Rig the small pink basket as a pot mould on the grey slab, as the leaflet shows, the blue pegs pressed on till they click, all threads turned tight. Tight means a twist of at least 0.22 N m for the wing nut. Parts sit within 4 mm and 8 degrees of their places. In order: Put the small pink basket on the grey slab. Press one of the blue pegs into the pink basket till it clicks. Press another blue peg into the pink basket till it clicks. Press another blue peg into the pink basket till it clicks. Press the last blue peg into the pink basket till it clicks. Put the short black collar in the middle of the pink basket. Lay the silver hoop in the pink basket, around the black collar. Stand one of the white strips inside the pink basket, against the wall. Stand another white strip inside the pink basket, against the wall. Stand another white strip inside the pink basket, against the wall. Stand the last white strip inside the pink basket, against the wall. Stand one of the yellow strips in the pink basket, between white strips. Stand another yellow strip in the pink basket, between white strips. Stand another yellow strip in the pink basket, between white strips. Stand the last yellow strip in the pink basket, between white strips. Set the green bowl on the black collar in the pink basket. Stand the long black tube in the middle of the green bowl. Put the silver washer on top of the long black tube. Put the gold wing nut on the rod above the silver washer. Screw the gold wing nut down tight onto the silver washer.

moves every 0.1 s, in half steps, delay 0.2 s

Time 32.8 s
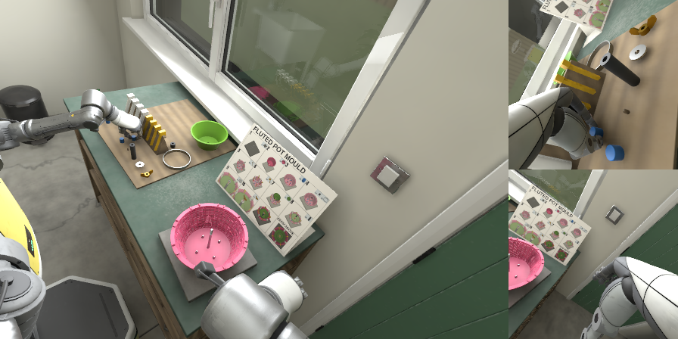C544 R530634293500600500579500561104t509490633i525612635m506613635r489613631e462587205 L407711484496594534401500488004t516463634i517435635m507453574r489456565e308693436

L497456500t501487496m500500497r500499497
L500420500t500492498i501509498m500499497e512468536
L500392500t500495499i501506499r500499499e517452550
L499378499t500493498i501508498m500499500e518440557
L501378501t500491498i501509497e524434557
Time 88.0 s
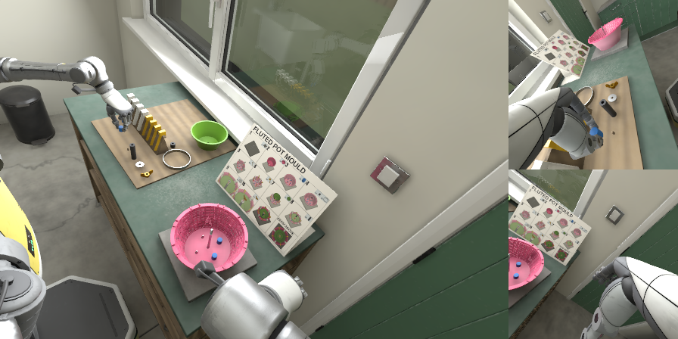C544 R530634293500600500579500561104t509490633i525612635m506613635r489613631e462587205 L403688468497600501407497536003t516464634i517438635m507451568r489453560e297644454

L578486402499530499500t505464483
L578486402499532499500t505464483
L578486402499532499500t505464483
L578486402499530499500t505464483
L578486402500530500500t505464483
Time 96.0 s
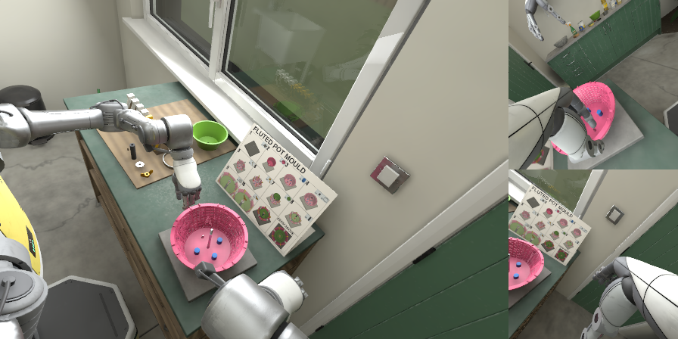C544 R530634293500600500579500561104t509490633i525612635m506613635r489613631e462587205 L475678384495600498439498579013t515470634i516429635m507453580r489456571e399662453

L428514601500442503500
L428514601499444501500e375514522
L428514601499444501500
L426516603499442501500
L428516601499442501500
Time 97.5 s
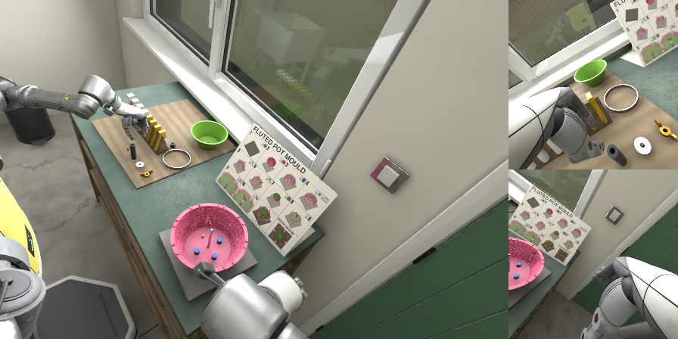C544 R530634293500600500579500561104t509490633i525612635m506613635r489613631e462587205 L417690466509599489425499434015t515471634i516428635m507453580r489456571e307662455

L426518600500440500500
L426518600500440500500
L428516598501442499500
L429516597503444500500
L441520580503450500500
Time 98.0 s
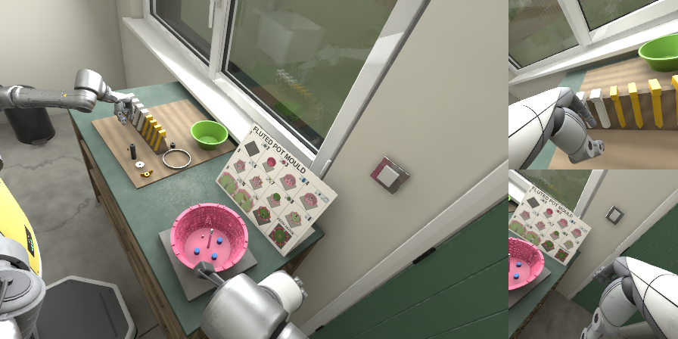C544 R530634293500600500579500561104t509490633i525612635m506613635r489613631e462587205 L398694494515599494471499404015t515471634i516428635m507453580r489456571e298664449

L462528553503462500500
L481530529501476501500
L494524511
L499516501
hold
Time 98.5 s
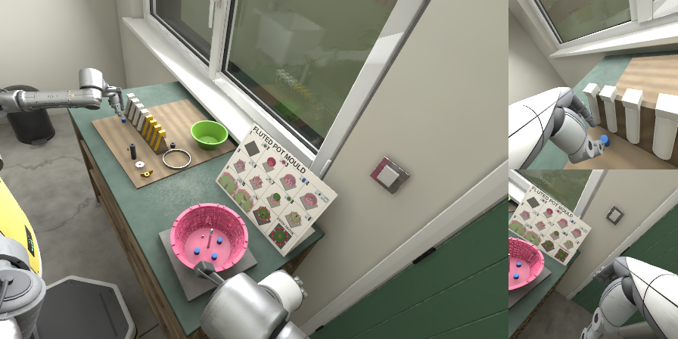C544 R530634293500600500579500561104t509490633i525612635m506613635r489613631e462587205 L386700512518598502510500401015t515471634i516428635m507453580r489456571e300670448

hold
L499500499
hold
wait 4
L500512497500498500500
L502526496
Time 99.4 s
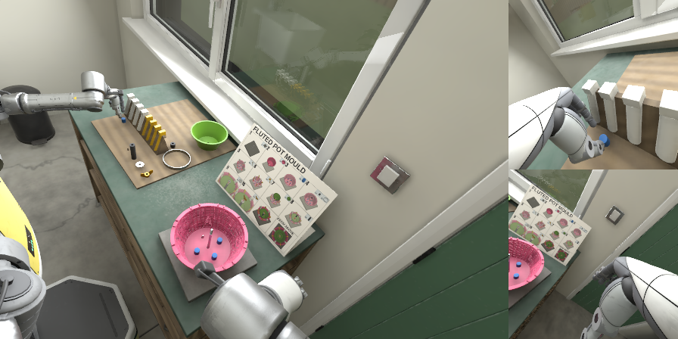C544 R530634293500600500579500561104t509490633i525612635m506613635r489613631e462587205 L386702512517599502511500401015t515471634i516428635m507453580r489456571e301671448

L503532494
L503530497t500499500i500501500
L501524499t500496499i500504499m500500499
L501514499t500499500i500501500m499500500
hold
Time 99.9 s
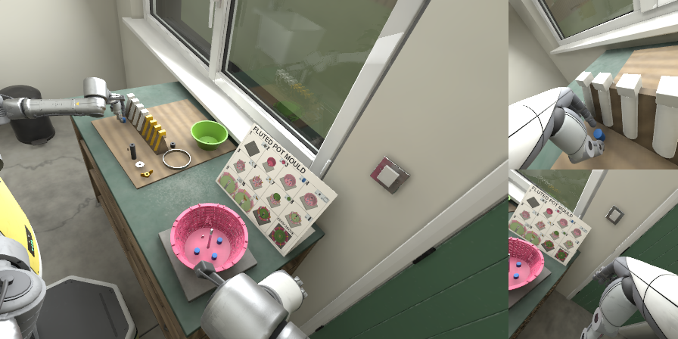C544 R530634293500600500579500561104t509490633i525612635m506613635r489613631e462587205 L386709512517599502512500401014t515471634i516428635m507453580r489456571e302675446

L499500499
Li500501500
Lt501496500i500504500
hold
Li500505500
Lt500497500i500505500
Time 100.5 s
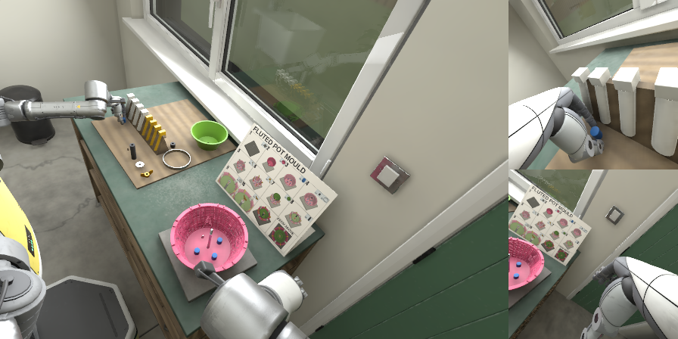C544 R530634293500600500579500561104t509490633i525612635m506613635r489613631e462587205 L387711512517599502512500401012t515469634i517430635m506453580r489456571e302676446

Lt500497500i500505500
Li500503500
Lt500497499i501504498
Lt500492498i501509497m500500497r500500498
Lt501488496i502513495r500500497
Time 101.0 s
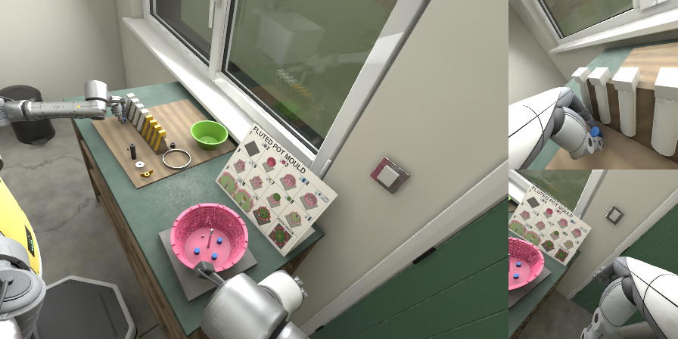C544 R530634293500600500579500561104t509490633i525612635m506613635r489613631e462587205 L387711512517599502512500401005t516466634i517435636m506453580r489456571e302676446

Lt501488496i502511496m501500496r500500497
Lt501487496i502511496m501500497r500500497
Lt501488497m500500497r500500497
Lt501488497m500500497r500500497
Lt501488497m500500497r500499497
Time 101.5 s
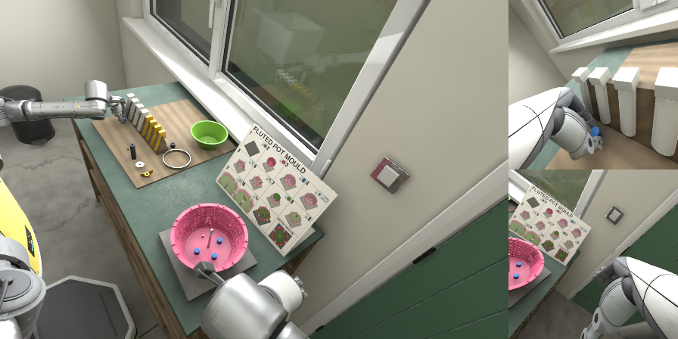C544 R530634293500600500579500561104t509490633i525612635m506613635r489613631e462587205 L387711512517599502512500401004t516464634i517437635m507453576r489456568e302676446

L499494499t501484495i502515495m500500497r500499497
L496476498t503473489i505526489m500500497
L497458494499502499500t504465484i507534483m500500497r500499498e493476510
L514448471499512499500t504465483i507534482m500499497r500499498e495472513
L536448444500520500500t504465484i507535482e501478513
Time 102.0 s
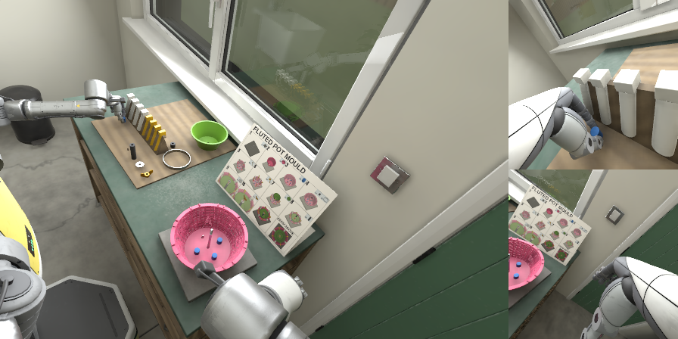C544 R530634293500600500579500561104t509490633i525612635m506613635r489613631e462587205 L386709512517599502512500401003t516464634i517437635m507453572r489455563e302675446

L557460421500526500500t504465484m500499498r500499499e514490515
L572474407497528500500t504466484e529502516
L578480402497528500500t504465483e539510518
L579482400497528500500t504465483e549512520
L578482402497528500500t504465483e559514521
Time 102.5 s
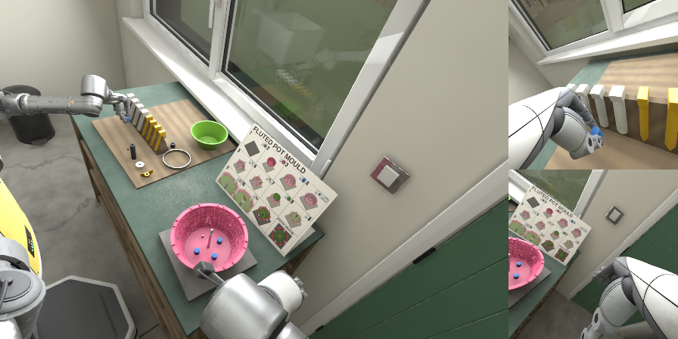C544 R530634293500600500579500561104t509490633i525612635m506613635r489613631e462587205 L398698496517598499494500400003t516463634i517437635m507451568r489454561e303671450

L578480402497528500500t504466484i507535481e566516523
L579480400496528498500t504466484e579518522
L579480400496528498500t504466484e586518521
L579480400497530500500t504466484
L579480400497530500500t504466484
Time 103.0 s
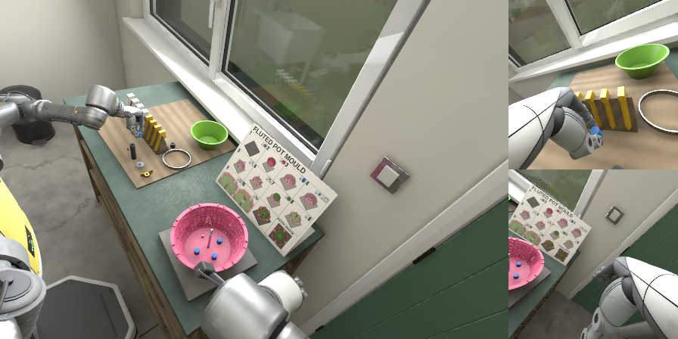C544 R530634293500600500579500561104t509490633i525612635m506613635r489613631e462587205 L419693469516598493469499405003t516463633i517437635m507451568r489454561e320675455

L579480400497528500500t504466484
L578480399497528500500t504466484
L578480399497528500500t504466484e615502499
L578480402497528500500t504466484e606476507
L576480403497528500500t504466484e605468503
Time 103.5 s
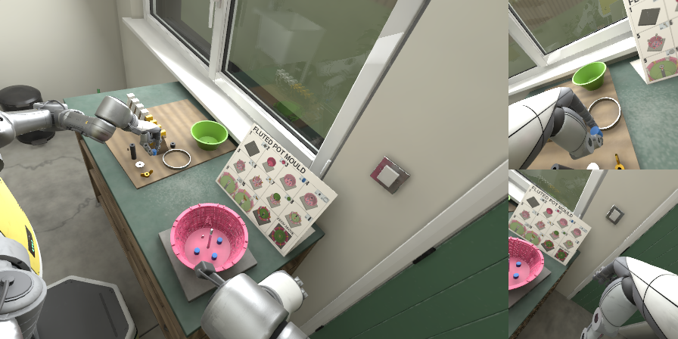C544 R530634293500600500579500561104t509490633i525612635m506613635r489613631e462587205 L441688441513598488445497416003t516463633i517437635m507451568r489454561e348679458

L576480403497528500500t504466484e605458503
L576480403497528500500t504466484e603462493
L576480403497526500500t504466484e607476476
L576480400497526497500t504466484e604486462
L576480400497528497500t504466484
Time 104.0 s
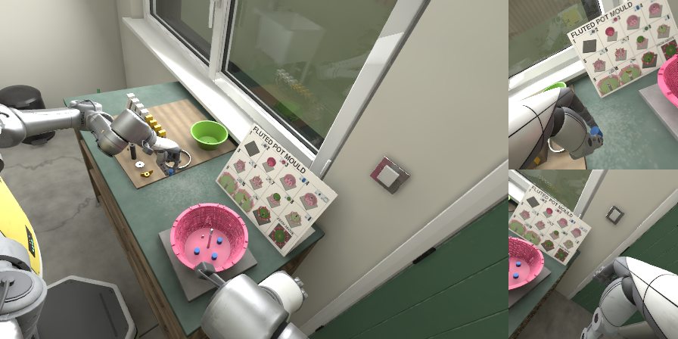C544 R530634293500600500579500561104t509490633i525612635m506613635r489613631e462587205 L463683414508598485425495433003t516463633i517437635m507451568r489454561e379671458

L576480403497528500500t504466484
L576480403497528500500t504466484
L576482403499528499500t504466484
L572488410499526499500t503466484
L556516428497526497500t503466484
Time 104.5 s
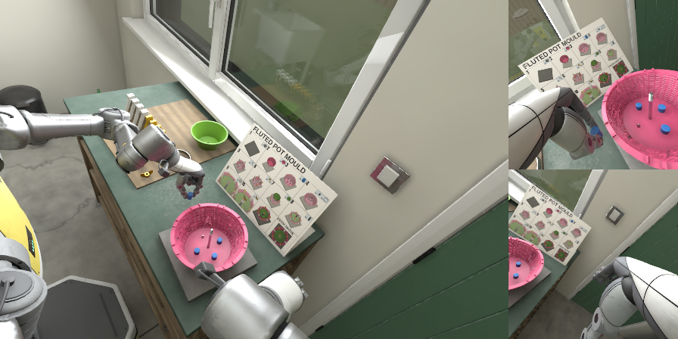C544 R530634293500600500579500561104t509490633i525612635m506613635r489613631e462587205 L484678387502598482411494455003t516463633i517437635m507451568r489454561e407666445

L538548450497526497500t503466484
L519572476497518497500t503466484e492534488
L504584496497508497500t503466484
L499576501t503466484
L497560503499500499500t503466484
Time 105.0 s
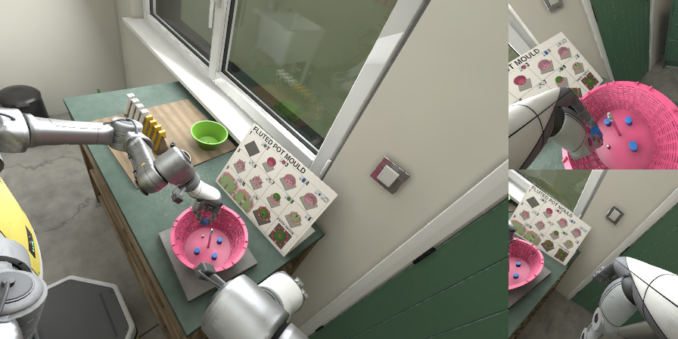C544 R530634293500600500579500561104t509490633i525612635m506613635r489613631e462587205 L498686370498598482403493476003t516463633i517437635m507451568r489454561e417666435

L496540501t503466484
L497522500t503466484
Lt503466484
L499502501t503466484
Lt503466484
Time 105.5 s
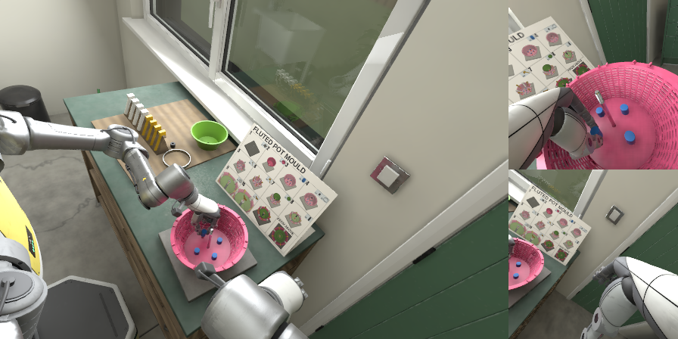C544 R530634293500600500579500561104t509490633i525612635m506613635r489613631e462587205 L498701370498598481403494478003t516463633i517437635m507451568r489454561e412675434

Lt503466484
Lt503466484
Lt503466484
L496496501t503466484
Lt503466484
Lt503466484
Lt503466484
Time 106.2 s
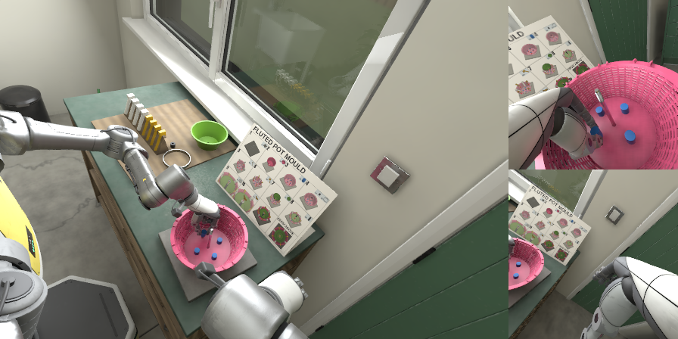C544 R530634293500600500579500561104t509490633i525612635m506613635r489613631e462587205 L498701370498598481403494477003t516463633i517437635m507451568r489454561e412675434

Lt503466484
Lt503466484
L496502501500500494500t503466484
L493506504500500483500t503466484
L491510503501500480500t503466484
L494516503t503466484
L497520500t503466484
L499520499t503466484
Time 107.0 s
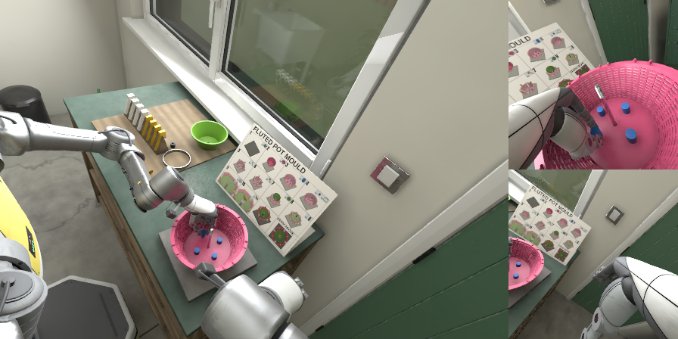C544 R530634293500600500579500561104t509490633i525612635m506613635r489613631e462587205 L497703371507598481403503477003t516463633i517437635m507451568r489454561e408679435

L497518500t503466484i507536480
L497520500t503466484
L497520500t503466484
Lt503466484
L497508500t504466484i506535481
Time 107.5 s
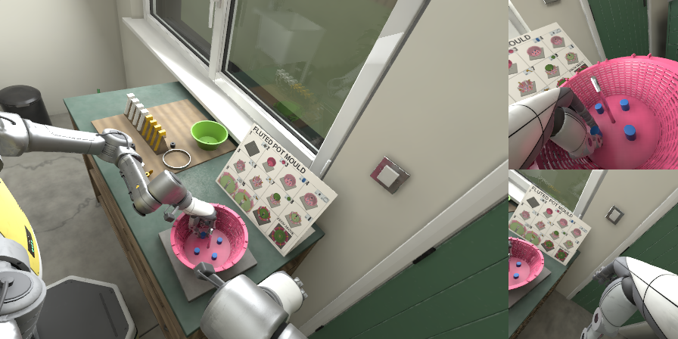C544 R530634293500600500579500561104t509490633i525612635m506613635r489613631e462587205 L498706371509598481403504478002t516463633i518437635m507451568r489454561e406682435

L497502500t504466484
L497500500t504466484
L497500500t504466484
Lt504466484
Lt504466484
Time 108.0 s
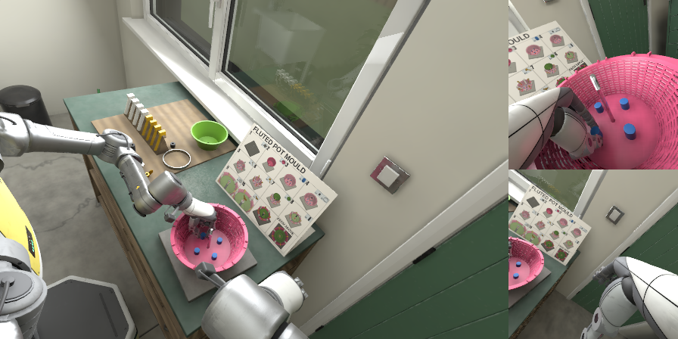C544 R530634293500600500579500561104t509490633i525612635m506613635r489613631e462587205 L498707371508598481403504477003t516463633i518437635m507451568r489454561e406682435

Lt504466484
Lt502482494i503519493
Lt500499500i500501500
Lt500501500i499500500
Li499500500
Lt500500499i500500499
Lt500501499i500500499
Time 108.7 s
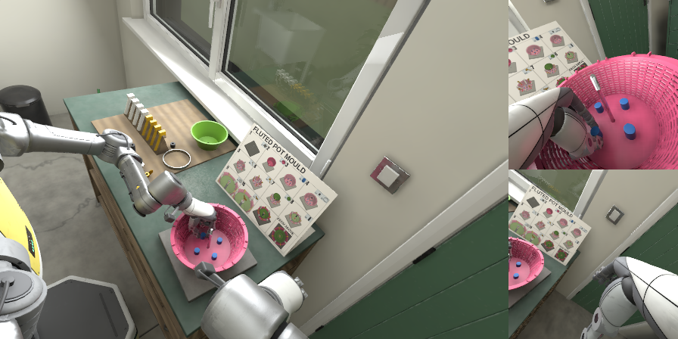C544 R530634293500600500579500561104t509490633i525612635m506613635r489613631e462587205 L498707371508598481403504477006t516465634i517435636m507451568r489454561e406682435

Lt500504500i500495499m500500501
Lt499506501i499493500m500500502r500502505
Lt499507501i499494500m500501507r500501506
Lt499507501i499498500r500501506
L497488500t499507501r500501506e507488504
L497468500m500500502
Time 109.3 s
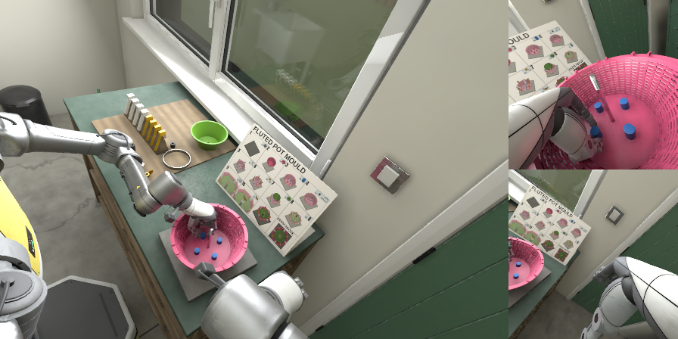C544 R530634293500600500579500561104t509490633i525612635m506613635r489613631e462587205 L498707371508598481403504477011t516468633i517428635m507452571r489455565e406682435

L497434500t500500501m499500502r500501503
L497400500t501497500m499500502
L496384507499502501500t500494499i500504499m500500504
L490384518497504500500t501498500i499500500m500500504e519432526
L480408543494506500500i500499500m500500502
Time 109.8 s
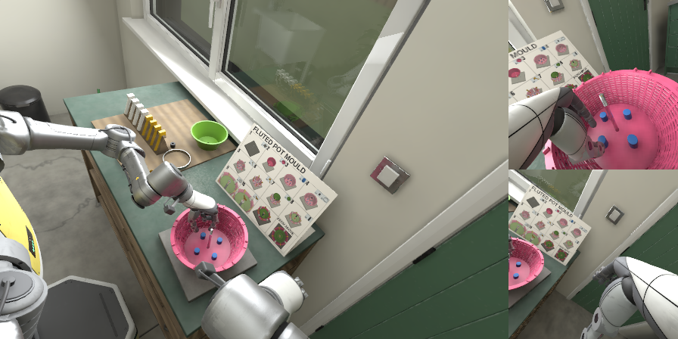C544 R530634293500600500579500561104t509490633i525612635m506613635r489613631e462587205 L498694371508598481403504477016t515473635i517428635m507453576r489456571e411675436

L467446573494508500500m500500502
L458474595494508500500t500501500m500500501
L450488610493508501500
L449494617493508501500
L449494617494508500500
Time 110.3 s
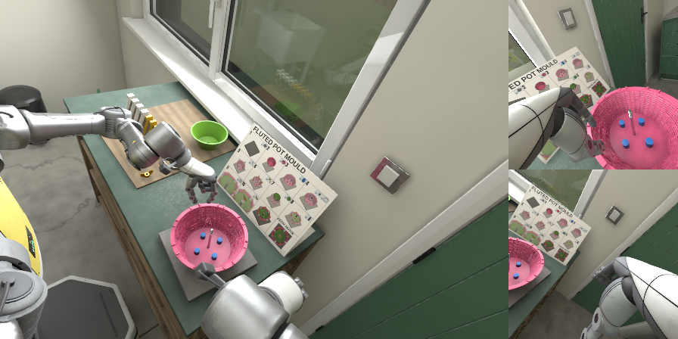C544 R530634293500600500579500561104t509490633i525612635m506613635r489613631e462587205 L491674385507597477402503483014t515471634i517428635m507453580r489457571e403664449

L450492616496506501500i500499500
L450492616494506503500
L449494617493506501500t500501500
L449494617494508500500i499499500
L449492617494508500500
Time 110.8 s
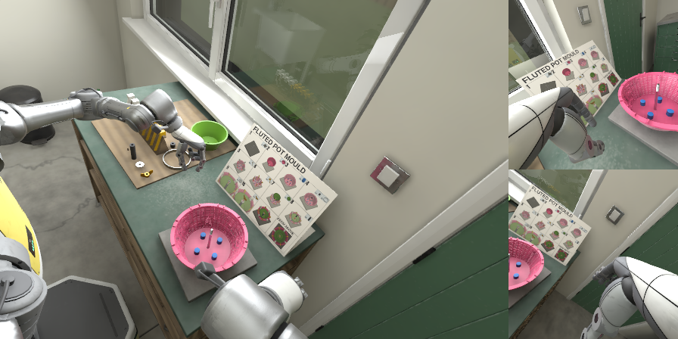C544 R530634293500600500579500561104t509490633i525612635m506613635r489613631e462587205 L478672417505596471401502490015t515471634i517427635m507453580r489457571e376661463

L449492617494506503500
L449494617494506503500t500501500
L449494617496506501500
L449494617496508501500i500499500
L450492616496508501500
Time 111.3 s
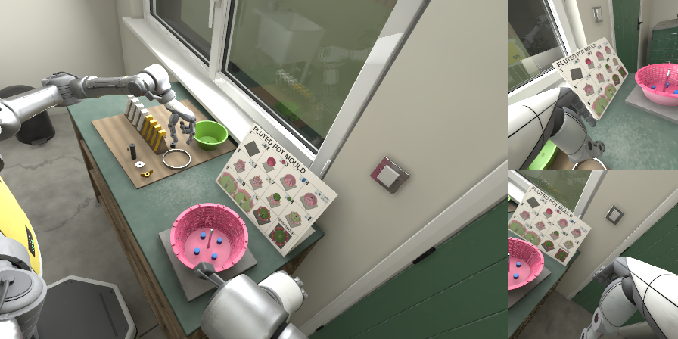C544 R530634293500600500579500561104t509490633i525612635m506613635r489613631e462587205 L464671449502594465400501496016t515472634i516427635m507453580r489457571e354654468

L455502606494506503500t500501500
L459518594494506503500i500499500
L470546567496506501500
L485582531497506503500
L494600508499504501500
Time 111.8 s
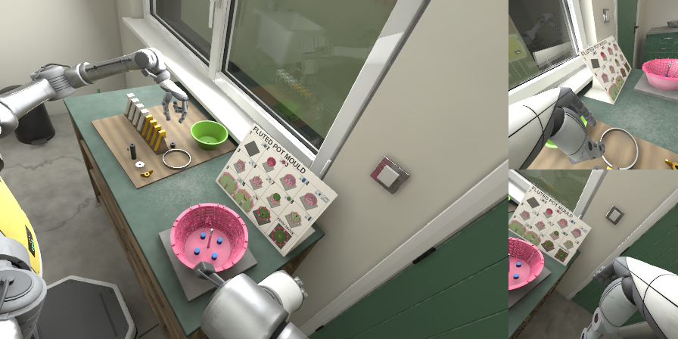C544 R530634293500600500579500561104t509490633i525612635m506613635r489613631e462587205 L451671479499591459400500503018t515473634i516426635m507453580r489457571e349650469

L500596500
L499580499
L497564497
L497546497
L499530499
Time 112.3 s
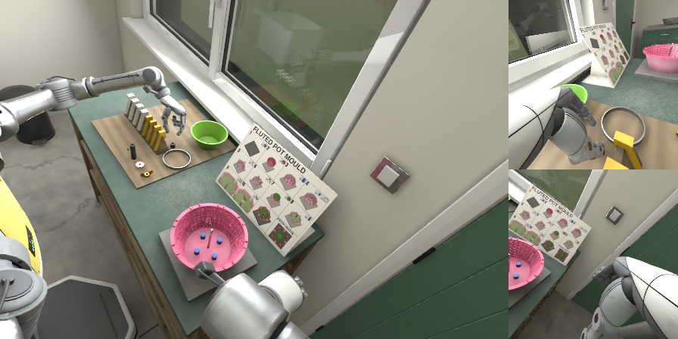C544 R530634293500600500579500561104t509490633i525612635m506613635r489613631e462587205 L449695483497590457400500506018t515473634i516425635m507453580r489457571e350661466

L500514500
L499504499
hold
hold
hold
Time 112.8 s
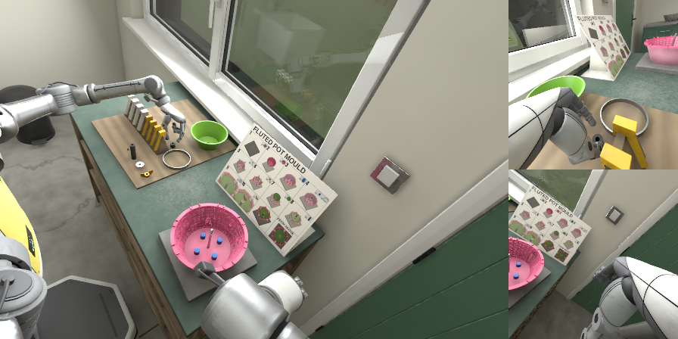C544 R530634293500600500579500561104t509490633i525612635m506613635r489613631e462587205 L449703483497591458400500506018t515473634i516425635m507453580r489457571e350665465

L499510499
L499522499t500499500i500501500
L499530499t500496499i500503499m500500499
L499530499t500499500i500500501m499500500
L497522497t500497500i500501500m499500500
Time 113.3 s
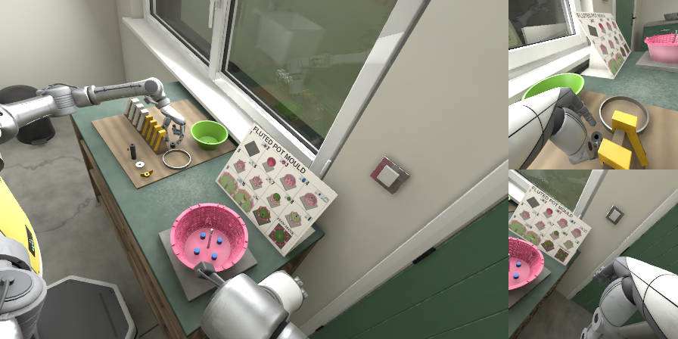C544 R530634293500600500579500561104t509490633i525612635m506613635r489613631e462587205 L449706483497591458400500506018t515473634i516426635m507453580r489457571e350666465

L499512499t500494499i500505499m500500498r500500499
Lt500501500i499500500m501500500r500500501
Lm500500501
Lt500501501i500499501r500500501
L497498500t500497500i500505500
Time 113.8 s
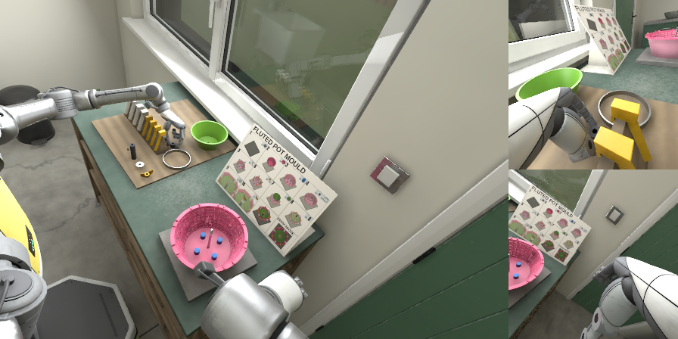C544 R530634293500600500579500561104t509490633i525612635m506613635r489613631e462587205 L449711483497591458400500506013t515469634i516428635m507453579r489457571e351668464

Lt501495500
Lt501495500i500506500
Li501506500
Lt501497500i501506500
Lt501488496i502513495m500500498r500500498
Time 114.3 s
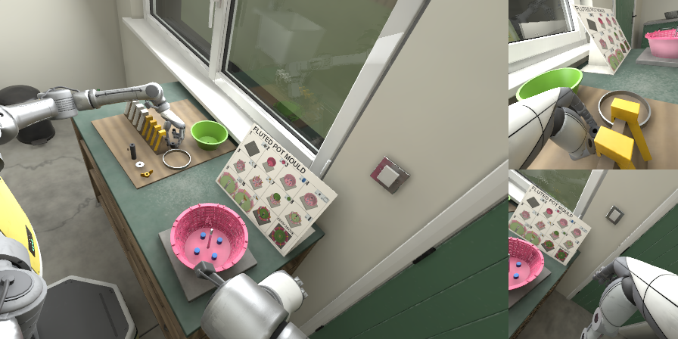C544 R530634293500600500579500561104t509490633i525612635m506613635r489613631e462587205 L449711483497591458400500506008t516467634i516432636m506453580r489457572e351668464

Lt503474490i504525489m500500496r500500497
Lt505463483i507534482r500500497
L499498499500502500500t505464483i507533483m500500497r500500497
Lt504464483i507534483m500500497r500500497
Lt504464484m500500497r500500497
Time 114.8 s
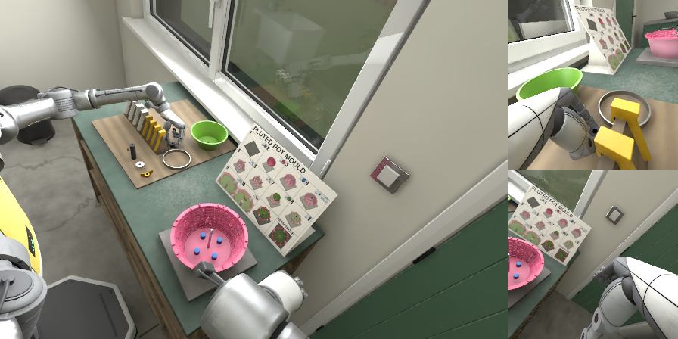C544 R530634293500600500579500561104t509490633i525612635m506613635r489613631e462587205 L449711483497591458400500506005t516465634i517435635m506453577r489456569e351668464

Lt504465484m500500497r500500497
Lt504465483m500500497r500499497
Lt504464483m500500497r500499497
Lt504465483m500500497r500499497
L499498499t504465484i507535482m500500497
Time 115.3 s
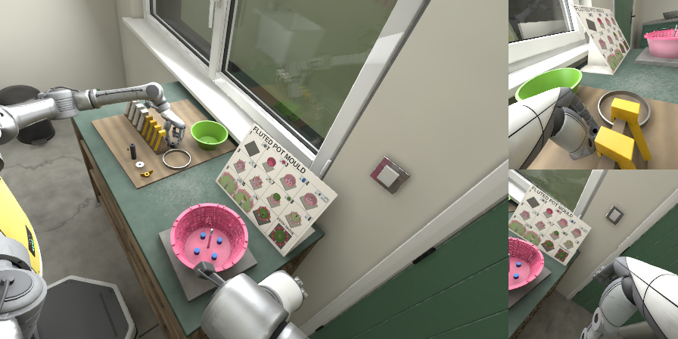C544 R530634293500600500579500561104t509490633i525612635m506613635r489613631e462587205 L449711483497591458400500507005t516464634i517435635m507452573r489456564e351668464

Lt504465484m500500497r500499498
Lt504465484m500499497
Lt504465483r500498499
Lt504465484
L499488499t504465484
L499468499t504465484
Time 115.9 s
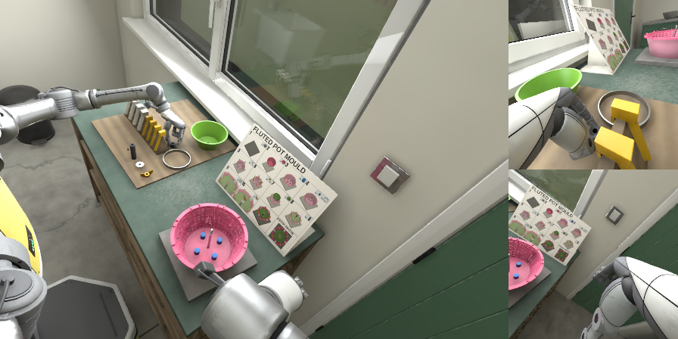C544 R530634293500600500579500561104t509490633i525612635m506613635r489613631e462587205 L449711483497591458400500507005t516464634i517435635m507451568r489454560e351668464

L499436499t504465483
L497402500t504465483e497452517
L500384492t504465484e499442520
L505382482t504465484
L515406461t504465484
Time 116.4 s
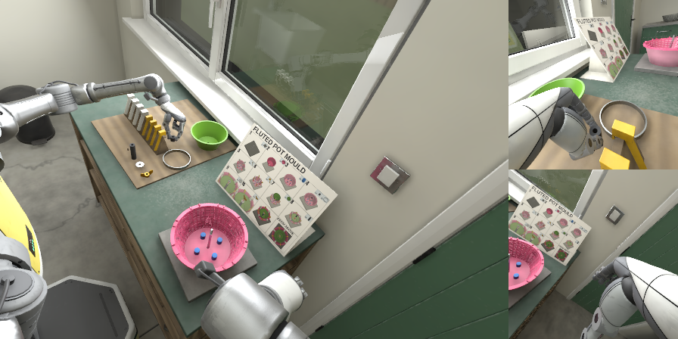C544 R530634293500600500579500561104t509490633i525612635m506613635r489613631e462587205 L449697483497591458400500507005t516464634i517435635m507451567r489453560e350662466

L527442436t504465484
L538470412500502500500t504465484
L545482397t504465484
L547486387t504465484
L550486384499502499500t504465484
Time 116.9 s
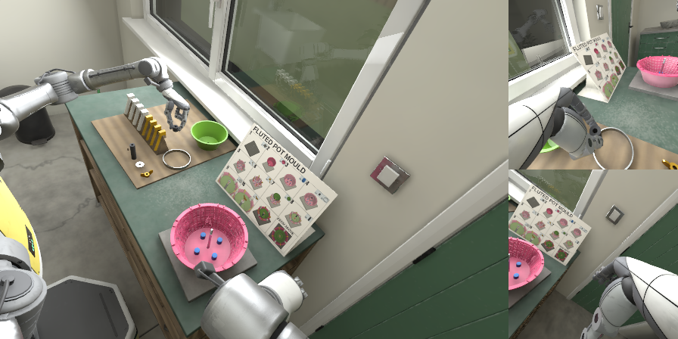C544 R530634293500600500579500561104t509490633i525612635m506613635r489613631e462587205 L456677469497591459400499507005t516464634i517435635m507451567r489453560e352654468

L549486385t504465484
L549486385t504465484
L547486387t504465484
L547486387499502499500t505465484
L547486387t505465484
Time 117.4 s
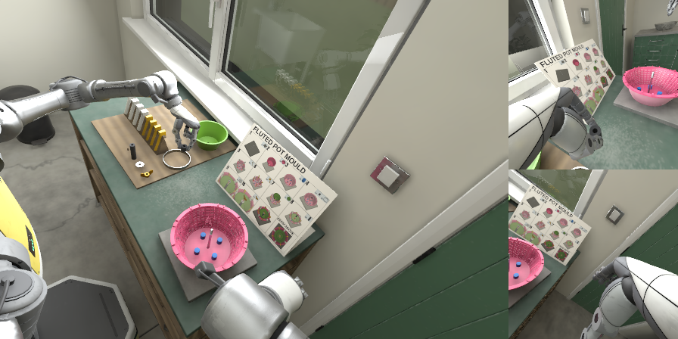C544 R530634293500600500579500561104t509490633i525612635m506613635r489613631e462587205 L470673438496591459400499508005t516464634i517435635m507451567r489453560e364658467

L547486387499502499500t505465484
L547484387t505465484
L547484387t505465484
L547486387t505465484
L546486388499502499500t505465484
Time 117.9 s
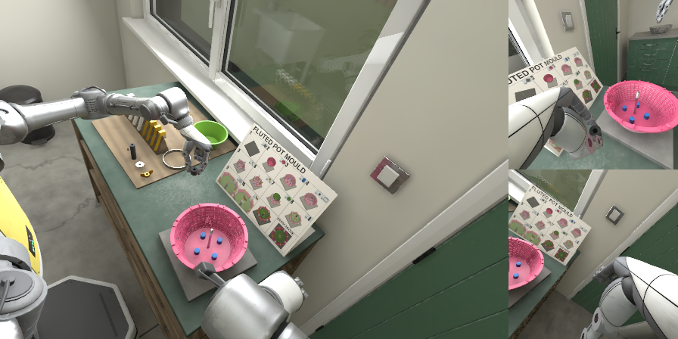C544 R530634293500600500579500561104t509490633i525612635m506613635r489613631e462587205 L483670407495591458400499510005t516464634i517435635m507451567r489453560e385659461

L546486388t505465484
L548486388t505465484
L544494395t505465484
L538506409t505465484
L526524437500500497500t505465484
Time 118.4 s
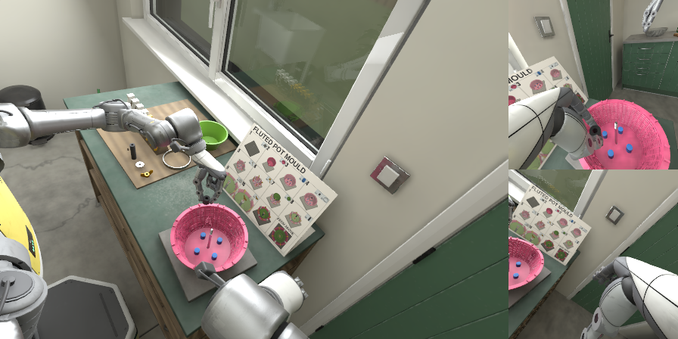C544 R530634293500600500579500561104t509490633i525612635m506613635r489613631e462587205 L497666375494591458401499511005t516464634i517435635m507451567r489453560e409658447

L508540473t505465484
L499544499t505465484
L496532504t505465484
L497516503t505465484
Lt505465484
